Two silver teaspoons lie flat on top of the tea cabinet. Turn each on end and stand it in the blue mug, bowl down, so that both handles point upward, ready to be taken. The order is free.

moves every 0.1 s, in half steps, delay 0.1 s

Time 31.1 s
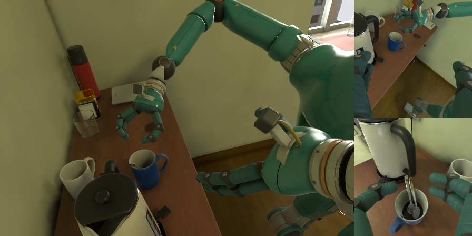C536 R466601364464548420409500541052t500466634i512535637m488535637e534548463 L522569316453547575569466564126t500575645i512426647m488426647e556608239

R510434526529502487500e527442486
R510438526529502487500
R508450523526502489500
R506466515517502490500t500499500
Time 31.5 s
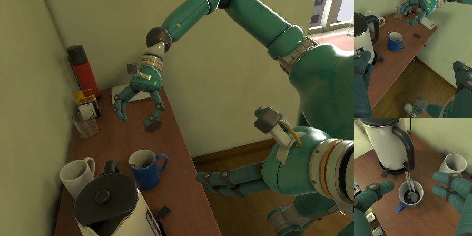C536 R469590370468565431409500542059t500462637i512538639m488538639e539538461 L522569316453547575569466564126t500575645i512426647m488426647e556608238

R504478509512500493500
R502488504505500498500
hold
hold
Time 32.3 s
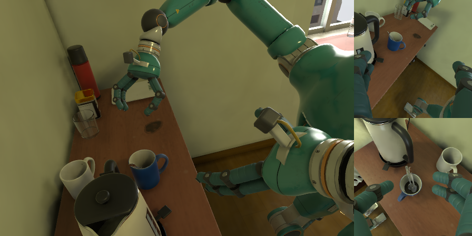C536 R470585373471573438409500542060t500461637i512538639m488538639e541534459 L522569316453547575569466564126t500575645i512426647m488426647e556608238

hold
hold
hold
hold
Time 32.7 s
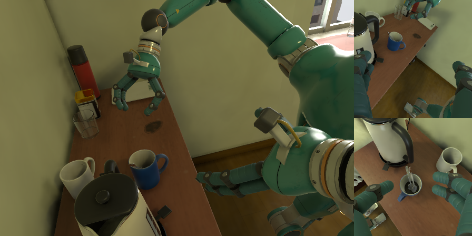C536 R470585373471573438409500542060t500461637i512538639m488538639e541534459 L522569316453547575569466564126t500575645i512426647m488426647e556608238

done
